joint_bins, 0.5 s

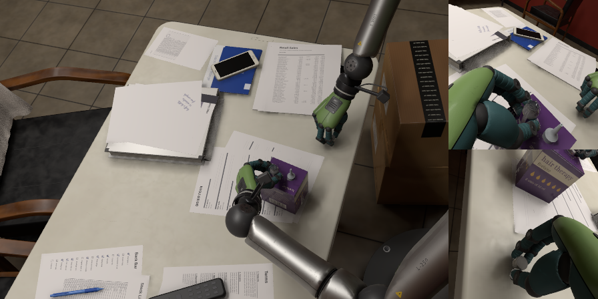R joints 86 22 -140 96 1 -6 86, 449 -33 758, -1 4 -100, 35 94 3, 12, tips 14 33 124, 25 59 126, 6 60 126, -10 43 56, -22 42 51. L joints 22 40 -26 82 101 -62 -9, 519 191 863, -34 -70 -63, -90 43 1, 14, tips 20 -30 124, 24 -58 125, 6 -58 124, -10 -43 56, -22 -42 51. Camera 171 766 1998, 36 -43 -83, -87 -47 -14

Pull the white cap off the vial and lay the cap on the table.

124 128 129 125 127 128 127 0 128 128 128 128 128 128 128 128 128 128 128 128 128 128 128 128 128 128 128 128 128 128 0 128 128 128 128 128 128 128 128 128 128 128 128 128 128 128
